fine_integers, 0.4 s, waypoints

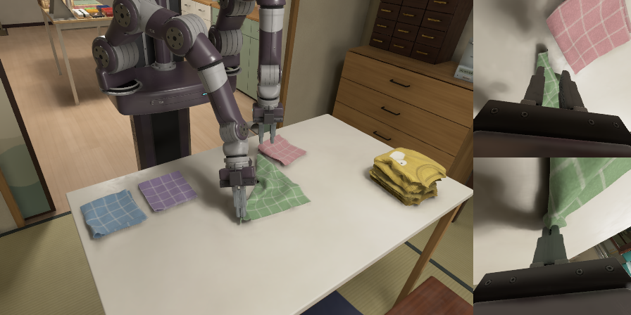R 538 -36 809, 52 -19 -84, 61 77 20, 2. L 342 191 876, 4 4 -100, 53 84 5, 26. Base. Camera 1063 -414 1420, -69 47 -56, 54 84 4
53757,-3563,80892,9049,23947,88,211,34244,19070,87638,8687,29904,759,2623,0,0,0

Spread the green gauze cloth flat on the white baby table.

53800,-3568,80850,9070,23948,85,0,39222,19441,88690,4928,30465,545,2622,-4,4,-1
